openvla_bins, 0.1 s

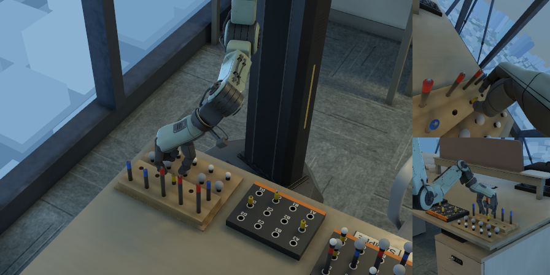R -89 85 1555, -7 73 68, -100 -2 -8, 14, tips 20 33 148, 20 79 150, 8 52 89, -13 49 80. Camera 1204, 0 -73 -68

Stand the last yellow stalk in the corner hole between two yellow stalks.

128 132 132 128 128 128 23 128 130 128 128 125 128 128 128 128 128 128 128
